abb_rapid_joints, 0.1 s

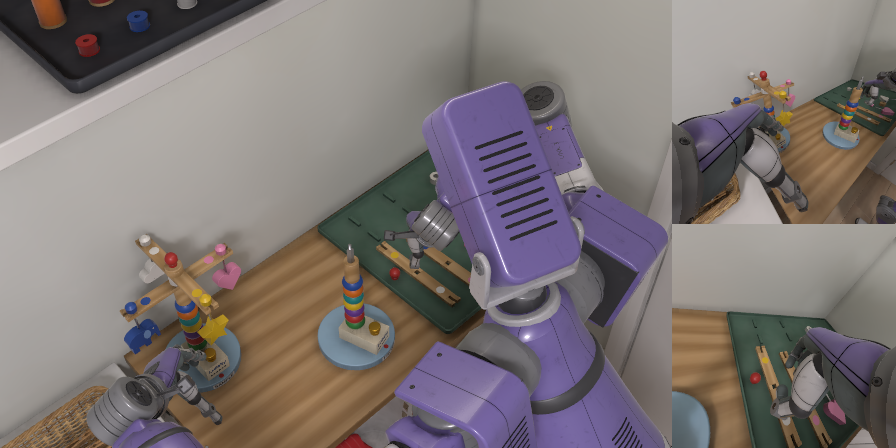R joints 122 51 -116 138 51 -98 144, 406 -207 109, 10 8 -99, 61 -79 0, 18, tips 17 24 106, 17 69 107, 6 44 74, -10 40 66. L joints 99 86 -64 98 127 -73 -9, 423 323 267, -25 -43 -87, -87 50 0, 96, tips 15 12 123, 21 -106 124, 4 -106 125, -13 -107 122. Torso joints 462. Base. Camera -219 681 1344, 47 -50 -72, -77 -63 -6
T_ROB_R: MoveAbsJ [121.7,51.4,-116.5,138.3,51.3,-98.2,144.0], vmax, fine, tool0;
T_ROB_R: g_MoveTo 17.6;
T_ROB_R: Set_thumb [16.6,24.0,106.2];
T_ROB_R: Set_index [17.1,69.2,107.2];
T_ROB_R: Set_middle [5.8,43.9,73.7];
T_ROB_R: Set_ring [-10.0,40.4,66.4];
T_ROB_L: MoveAbsJ [98.7,85.7,-64.4,98.2,126.8,-72.6,-9.4], vmax, fine, tool0;
T_ROB_L: g_MoveTo 96.0;
T_ROB_L: Set_thumb [15.1,12.0,123.1];
T_ROB_L: Set_index [21.1,-105.7,124.2];
T_ROB_L: Set_middle [4.0,-106.2,125.3];
T_ROB_L: Set_ring [-12.5,-106.9,121.5];
Set_torso [461.7];
Set_base [0.0,0.0,0.0];

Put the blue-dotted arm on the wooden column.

T_ROB_R: MoveAbsJ [119.2,51.2,-115.9,136.5,54.5,-102.6,150.7], vmax, fine, tool0;
T_ROB_R: g_MoveTo 17.7;
T_ROB_R: Set_thumb [16.6,24.3,106.2];
T_ROB_R: Set_index [16.9,68.9,107.3];
T_ROB_R: Set_middle [5.8,44.0,73.9];
T_ROB_R: Set_ring [-10.0,40.4,66.6];
Set_base [-0.1,0.0,0.0];
